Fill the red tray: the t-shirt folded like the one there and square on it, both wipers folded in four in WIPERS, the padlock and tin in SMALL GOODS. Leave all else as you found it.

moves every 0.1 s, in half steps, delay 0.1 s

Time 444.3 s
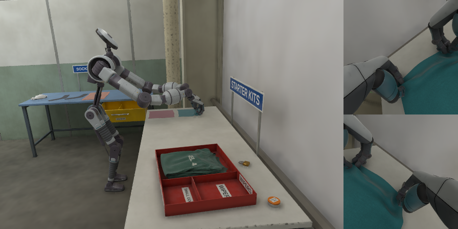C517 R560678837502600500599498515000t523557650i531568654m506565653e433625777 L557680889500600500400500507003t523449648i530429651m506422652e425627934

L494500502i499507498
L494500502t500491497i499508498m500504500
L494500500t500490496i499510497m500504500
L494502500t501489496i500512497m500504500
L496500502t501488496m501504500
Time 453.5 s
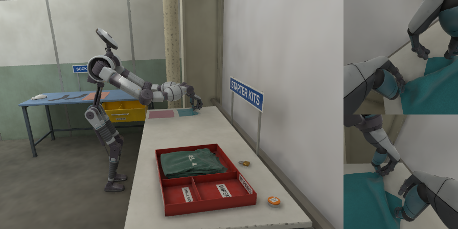C517 R555669852502600501580498560040t521528653i530588655m506588654e437619777 L554678890500600500400500506000t523447651i530430654m506435651e423628938

R500532500500494500500
R500534498
R500530498
R500522500
hold
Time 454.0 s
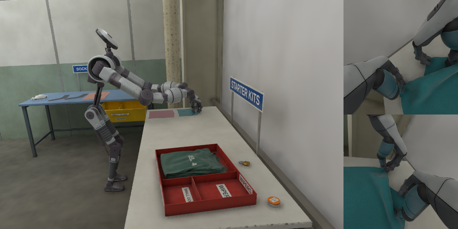C517 R555678852501600500576499565040t521528653i530588655m506588654e437620780 L554678890500600500400500506000t523447651i530430654m506435651e423628938

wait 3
Rt500502500i500499500m500499500
Rt500504500i500498500
Rt501513497i500492498m500496499
Rt502521495i500487497m500494498
R500504500t502523494i499485497m500492498
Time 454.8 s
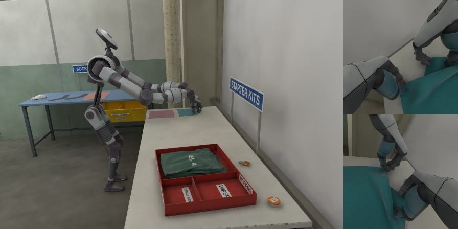C517 R555678852501600500576499565034t521531653i530585654m506587654e437621780 L553678890500600500400500506000t523447651i530430654m506435651e423628938

Rt502519494i499488497m500493498
Rt501512496i500491498m500494499
Rt500507499m500495500
Rt500506499i500493499m500496500
Rt500507498i500492498m500496500
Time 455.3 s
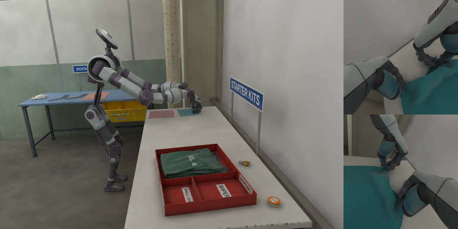C517 R555679852501600500576499565001t523553647i530572651m506577651e437621780 L554678890500600500400500506000t523447651i530430654m506435651e423628938

Rt500508497i499490497m500495499
Rt500508498i500491497m500496500
Rt500509497i500490497m500497500
Rt501512496i500487496m500497500
Rt501513495i499486495m500496499
Ri499486495
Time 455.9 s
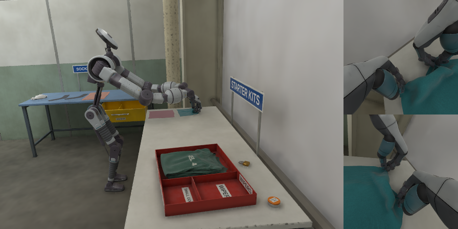C517 R555679852501600500576499565000t523554649i530572653m506570652e437621780 L554678890500600500400500506000t523447651i530430654m506435651e423628938

Rt501514495i499485495m500497499
hold
Rt501515494m500497499
Ri500484494
Rt502516493i500483494
Rm500497499
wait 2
R502502494500504500500m501497499 L502498502
R506498490500508500500 L500492502
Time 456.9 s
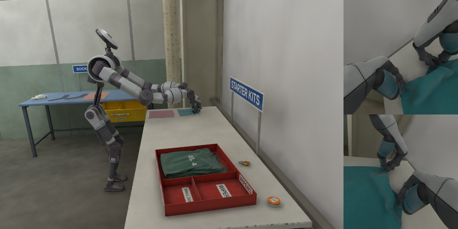C517 R555678852501600501576499565000t523554650i529571654m506567651e437621780 L554678890500600500400500506000t523447651i530430654m506435651e423628938

R511492484500512500500t502517493 L500486502500500498500
R513486482500518498500i500483493 L498482502
R511484480500520498500 L498482502500500498500
R507484480500520498500m500496499 L496482502500500498500
R505482480500522498500 L496482502500500496500
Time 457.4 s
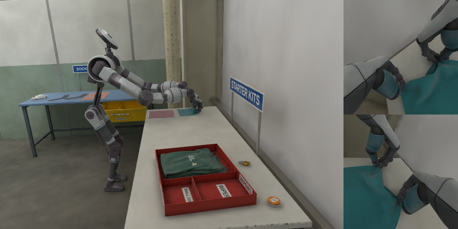C517 R557676849502600501584498555000t523554650i530571654m507567652e436621778 L553674890501600500400502506000t523447651i530430654m506435651e422628940

R503482482500522498500t501518493 L496484502
R503482484500520498500i499482493 L492484500500500496500
R500482486502520498500 L490484500500500496500
R496480486502520498500m500496498 L488486502500500496500
R493480484500520496500t502518492i500481493 L488486502498500496500
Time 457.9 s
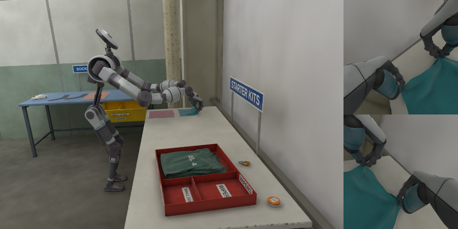C517 R558671844504600502593496536000t523555650i529571654m506566652e434622774 L552669891506600500400505506000t523447651i530430654m506435651e420629943

R488480486500518494500 L486488502498500496500
R484482489500518494500 L484490499500500496500
R480482491500516494500t501519492m500495498 L482492499
R480482491500516496500e485510480 L482494501500500498500
R484486491500512496500 L486494502500500498500
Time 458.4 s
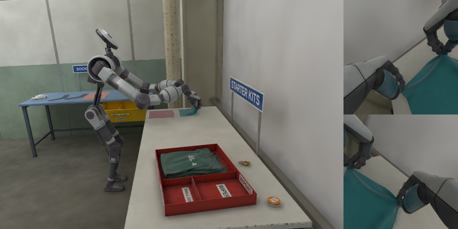C517 R554665840509600502598491520000t523554651i530571655m506566652e430627770 L548666891509600500401509506000t523447651i531430654m506435651e417631946

R488490496500508498500 L492494500500500498500
R492498498500504500500t502520491i499481492 L496498500
hold
hold
hold
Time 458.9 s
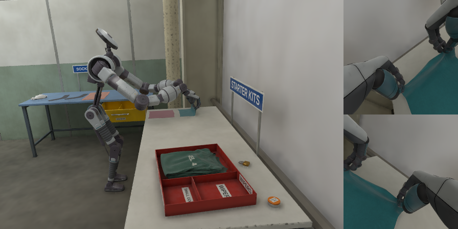C517 R552663840510599502598489515000t523554651i529571655m506565652e428628767 L546665891510599499401510506000t523447651i531430654m506435651e415632948

hold
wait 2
R492498500500500498500 L494500502500500498500
R484498497500500496500 L486500502500500494500
R474498497500500492500 L476500501498500492500
R470496497502500490500 L470498499498500490500
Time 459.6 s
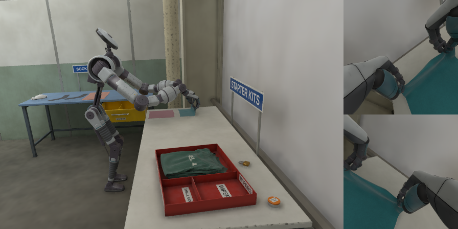C517 R550663839512599502598488515000t522554651i529571655m506565652e427629766 L544665891513599499401513506000t523447651i531430654m506435651e413633949

R466498497502500490500 L468498501500500488500
R466498495500500488500 L468500499500500488500
R466500497500500488500 L468500499498500488500e463516523
R466500497502500488500 L468502501498500488500e463516523
R466502497502500488500 L470506501498500488500e463518519
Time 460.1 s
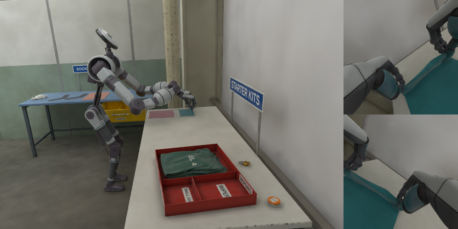C517 R541662839523597503596477515000t522554651i529571655m506565652e418635759 L536665890524597499403524506000t523447651i531430654m506435651e404638954

R466510497500500490500 L470510499500500490500
R470514497500500492500 L474514499500500492500
R474520497502500492500 L478520499498500492500
R474528497502502492500 L480524499498500492500
R478528497500500492500 L482526499500500494500
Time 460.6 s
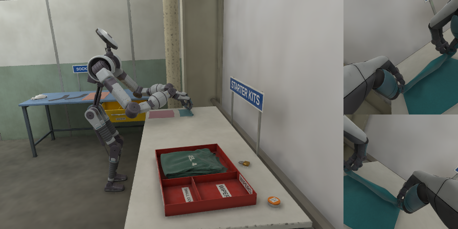C517 R534666838531595505594468514000t522554651i528571655m506565652e409641754 L530668890532595498406532506000t523447651i531430654m506435651e394643957

R480528497500500494500e474514489 L484526499500500494500
R482530497500500494500 L486526500500500494500
R488524498500500494500 L488524500500500496500
R492518498 L494516500500500496500
R496508498 L498508500
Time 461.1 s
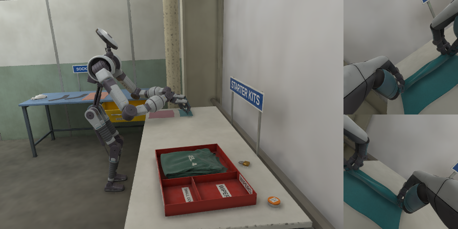C517 R529672838537593506592463514000t522554651i528571655m506565652e402646752 L526674890537593498407537506000t523447651i531430654m506435651e388648957

hold
hold
R500502500
R500502500
R500504500 L500504502500500502500
R500506500500500502500 L500506502500500504500
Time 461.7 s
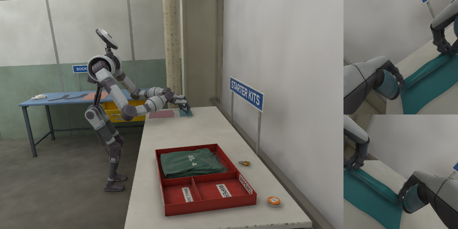C517 R529673838537593506592463514000t522554651i528571655m506565652e401647752 L526675890537593498407537506000t523447651i531430654m506435651e387648957

R500508500500500504500 L500508500500500504500
R500506500500500506500 L498506500500500506500m501503499
R498504500498500510500t501509496i501489496m500502500 L496506500502500508500t500491496i499509496m500497501
R496500500498500512500t500489501i501505499m500514502 L496502500502500512500t499510501i499494499m500485502
R494500500498500514500t499475502i501516500m500517501 L494502500502500514500t498523502i499483500m500481502
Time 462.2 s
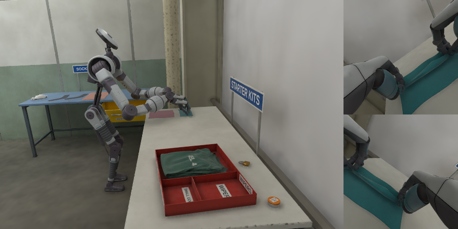C517 R528675838532595505594468514000t523553651i529571655m506566652e402646753 L525677890532595498405532506000t523447650i530430654m506433652e388647957

R492502500498500514500t499473502i500519500m500515501 L494498500502500514500t499527503i500481501m500484502
R494500500498500514500t499481502i500514501m500513501 L494500500500500514500t499519502i500486501m500488501
R494498502500500514500t499493501m500508501 L494500500500500514500t500507501m500494501
R494498502500500514500 L494500500502500514500i500499500e520484505
R494500502498500514500 L496498498502500514500i500501500
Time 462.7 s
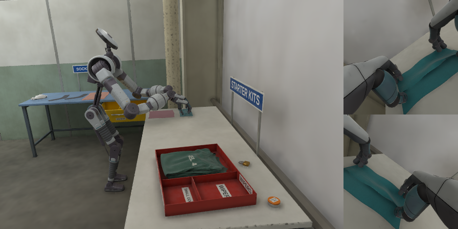C517 R526675838519598503597480515041t521527653i530589655m506588654e406643753 L523677890520598499402520506041t521473653i530411654m506412654e392645957

R496500500498500512500 L496498500502500514500
R494500502498500512500 L494500498500500514500
R494500500498500514500e518486503 L494500498500500512500
R494500500498500514500 L492500500502500512500
R490500500500500510500 L490502500502500510500
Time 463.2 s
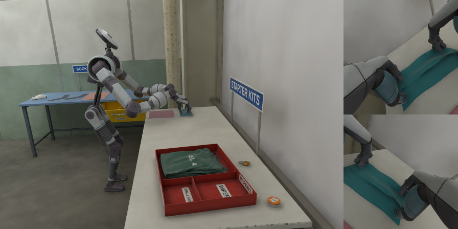C517 R524675838508600501599492515041t521527654i530589655m506588654e410641755 L521677890508600499400508506040t521472653i530412654m506412655e397642957

R484504499 L484502497
R476504497500500502500 L474502497500500504500
R468502497498500504500 L466502497
R464500499 L464502497500500504500
R464502499500500504500 L462504497
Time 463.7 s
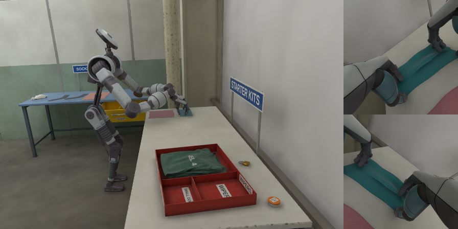C517 R518676838503600500599497515041t521527654i530589655m506588654e409641753 L515677889503600500400503506040t521472653i530412654m506412655e396642958

R464502497 L464500499500500504500
R466500497 L464500497
R464498497 L462500499
R462500499500500502500e485502481 L462502497500500502500
R464500497 L464500497
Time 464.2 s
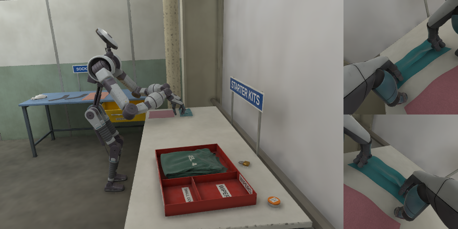C517 R508676837502600500599498515041t521527654i530589655m506588654e404643750 L505678888501600500400501506040t521472653i530412654m506412655e390644961

R466500497 L464500497e483500515
R466498497 L462496497500500502500
R466492497 L464490497
R466486495 L466488495
R468484493 L466486495
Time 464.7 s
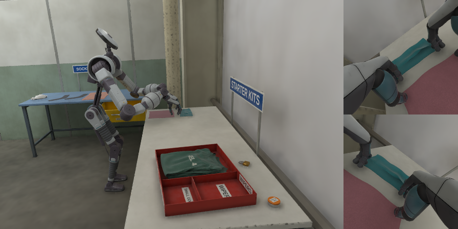C517 R500675836502600500599498515041t521527654i530589655m506588654e399644745 L496677887501600500400501506040t521472653i530412654m506412655e385644965

R470482493 L468482495
R472480495 L470480495
R478482495 L476484495
R486488496 L484488495
R494494498 L492492498
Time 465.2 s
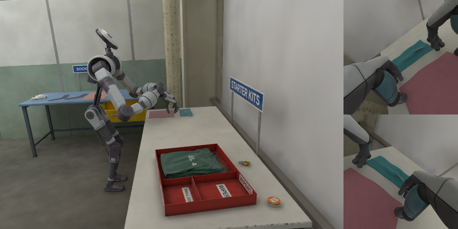C517 R492670834502600500599498515041t521527654i530589655m506588654e396644741 L487672886501600500400501506040t521472653i530412654m506412655e381645967

R498498500
hold
hold
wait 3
R500498500
hold
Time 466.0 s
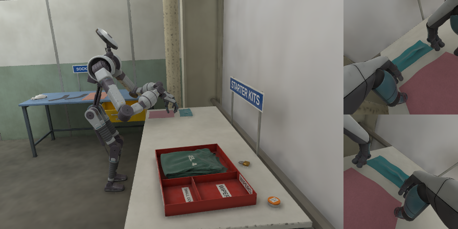C517 R491670834501600500599499515041t521527654i530589655m506588654e396644741 L487671886500600500400500506040t521472653i530412654m506412655e381645967

hold
hold
R492500498t500498500i500502500m500503500 L492500500t500503500i500496500m500497500
R482500497t500496500i500503500m500504500 L484500497t500504500m500496500
R470500497i500503500 L474500497
R464500497e482500485 L466500497
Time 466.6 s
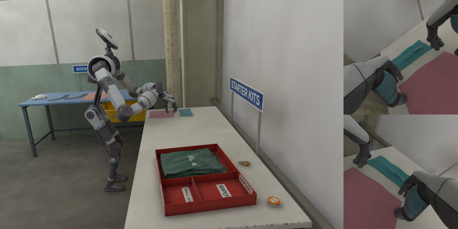C517 R489669834501600500599499515046t521525654i530591655m506591654e395644740 L485671886500600500400500506046t521475653i530409654m506409655e380645968

R460502497e483500483 L462502497
R462500497e481500483 L462502497
R460504497 L462502497
R462502497 L464500497
R460504497 L462504495
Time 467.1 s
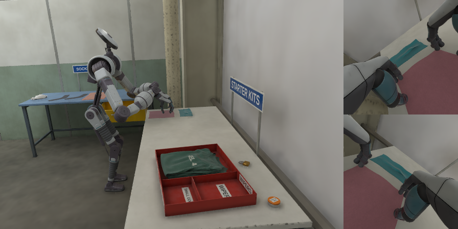C517 R478670833502600501599498515048t521524654i530592655m506592654e389644736 L475671885501600500400501506047t521476653i530408654m506408655e374646970

R460502497 L464504495e484498511
R462504497 L462504495
R464506497 L464506497
R466512497 L470512497
R470518497 L476520497
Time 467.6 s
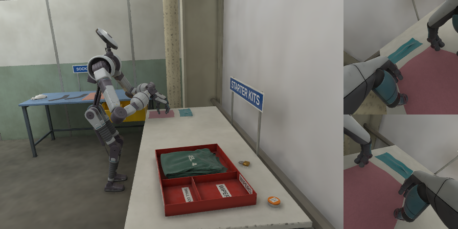C517 R468671832501600501599499515048t521524654i530592655m506592654e383645733 L465673884501600500400501506048t521476653i530408654m506408655e368646973

R482528497 L486528498
R494534500 L496534500
R502532500 L500530500
R502524500e496500498 L502522500
R500512500500500498500 L500512500
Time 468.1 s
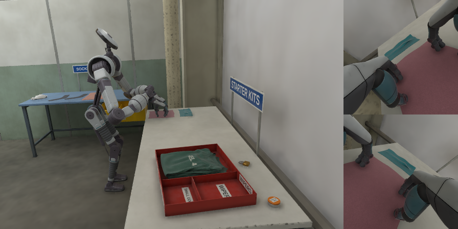C517 R465678832501600500599499515048t521524654i530592655m506592654e378647732 L463679883500600500400500506048t521477653i530408654m506408654e364648973

Rt501500500
Lm500499500
hold
Rt501502500i500498500m500498500 Lt500497500i500501500m500501500
Rt501503500m500499500 Lt501496500i500502500
Rt501510498i500493499m500497499 Lt501486498i500508499m500504499
Rt502518497i500489498m500495499 Lt502477495i500513497m500506498
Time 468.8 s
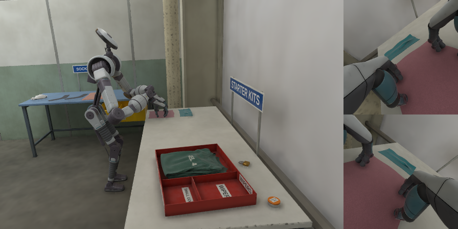C517 R465678832501600500599499515046t521525653i530591655m506591654e378647731 L462679883500600500400500506046t521476653i530409654m506408654e364648973

Rt502523495i500486497m500492498 Lt503473493i500516496m500508498
Rt502523494i500486496m500491498 Lt502479494i500513497m500508499
Rt501514497i500491498m500493499 Lt501491498
Rt500502500i500497500 Lt499501502i500501501m500503501
Rt499493503i500502502m500499501 Lt499507504i500498502m500501502
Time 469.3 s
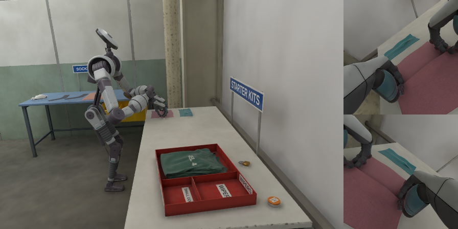C517 R465679832502600500599498515005t523552647i530573651m506581652e378647731 L463680883500600500400500506003t524447646i530427651m506419651e364648973

Rt499492503i500503502 Lt499508504i500497502
Rt499490503i500505502m500501501 Lt499507503i500497502m500500502
Rt499489503i500506502m500500501 Li500499501m500500501
Rt499495502i500503501m500502501 Lt499505502i500499501m500500501
Rt500505499i500497499m500499500 Lt500499500i500502500m500502501
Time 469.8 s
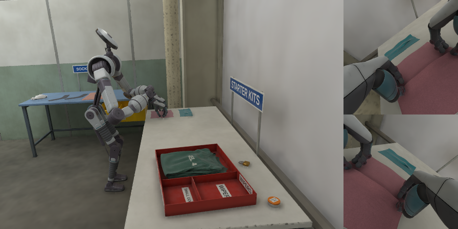C517 R465679832502600501599498515017t522542651i530577654m506581653e378647731 L463680883501600500400501506010t522453651i530424653m506421653e364648973

Rt502517496i500489497m500496499 Lt501493498i500506499m500504500
Rt503524492i500485495m501492497 Li500507498
Lt500495499i500505499
Rt501513495i500491497m500494499 Lt500491497i500507498m500504500
Rt501513495i499490497m500496499 Lt501489496i500508497m500504499
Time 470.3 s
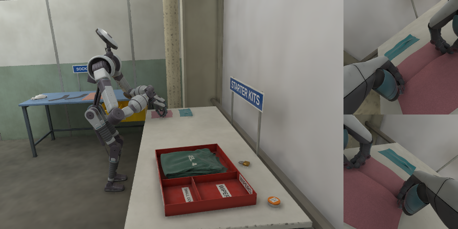C517 R465679832502600501599498515000t523554649i530571652m506576652e378647731 L463680883501600500400501506000t523448649i530430652m506426652e363648973

Lt501486495i499509497m500506499
Rt502513495i499488496m500496499 Lt502486495i499510497m500505499
Rt502513495i500487496m500496499 Li499510496
Rm500495499 Lt503486495i500512496m500503500
Rt502514494i500486495 Lt503486494m500503499
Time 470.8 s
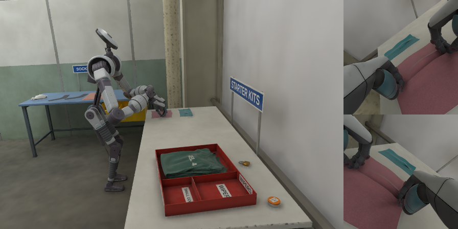C517 R465679832502600501599498515000t522556649i530571653m506573652e378647731 L463680883501600500400501506000t521444649i529432652m506433651e363648973

Rm500495499 Li500513495
Rt502514495i499486495 Lt503485494m500503499
Li499513495
Ri499487495m501495498
Rt503514494i500486494m501494498 Lt503485493i499514495m500502499
Ri500485494 Lt503484493m500503499
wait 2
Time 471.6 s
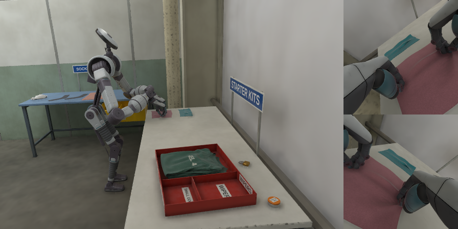C517 R465679832502600501599498515000t522558649i530569653m506571653e378647731 L463680883501600499400501506000t521443649i529432653m506435651e363648973

R502494498 L500498502502500500500i500515494
R502484498500500498500 L500486502502500498500
R502470498500500496500 L502470500500500494500
R500460500500500494500 L502460500500500494500t503484493
R502454500500500494500 L502456500500500494500
R504456500500500494500 L504456502500500492500t500508504i499499501m500497503
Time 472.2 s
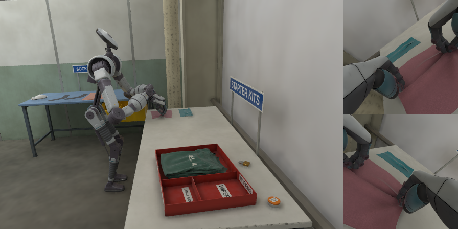C517 R465673832505600501599495515000t521558649i531569653m506571653e379646730 L463675883504600500400504506000t521443649i531432653m506436651e364647973

R506458500500500494500 L504456502498500492500t500506504i499501501m500499503e510488510
R506458500502500494500 L506458502498500492500t500504503i499502501m500500503
R510456500502500490500e510490492 L508458502500500490500i500504500m500502501
R510458498502500486500e508490492 L510460500500500488500t501492497i500506498m500502499
R510470498500500488500e504494494 L510470500498500488500t502481493i499512495m500506497
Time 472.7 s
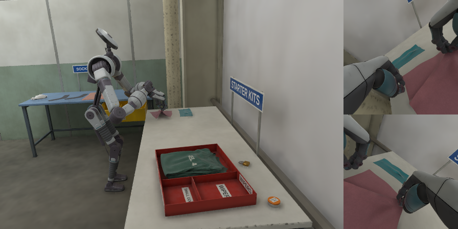C517 R467661832511599502598488515000t521558649i531569653m506570653e381644730 L465663884512599499401512506000t521449653i530433655m506435655e366645975

R506488498 L506486500t503475490i499516493m501507496
Lt503483494i499511496m501505498
L500502500t502492497i500506498m500502499
R500500500 L500500500t501500500i500501500m500499501
Lt500501500
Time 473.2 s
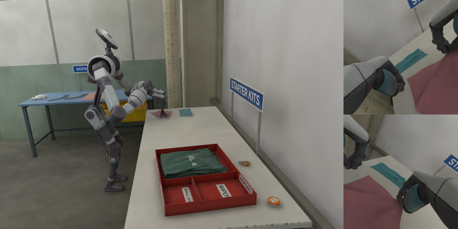C517 R469657832517599502597483515000t521558649i531569653m506570653e382643729 L466659884517599499402517506000t521445652i530433655m506437654e366645976

Lm500499500
hold
Li500501499
R498504500 L500502498t500507500i500494500m500493501
R498508498500500502500 L498504498500500502500t500520501i501481501m500480502
R496512496 L496506496500500504500t501525501i501476502m500474501
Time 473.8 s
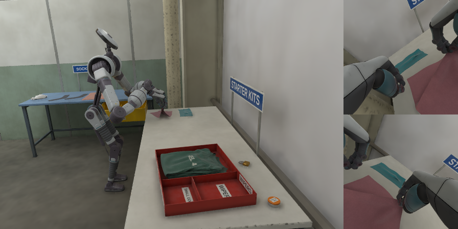C517 R469657832517599502597483515000t521558649i531569653m506570653e382643729 L466659884517599499402517506000t520448653i530432655m506435654e366645976

R494514496500498504500 L494506494500500506500t500526500i500482500m500482499
R492518496500498504500 L494508494502502506500t500516499i499488499m500487499
R494518496500498504500 L494508494502502506500
R494518496500500504500 L494508494500500506500t501502500
R494516496500500504500 L494508494500500506500
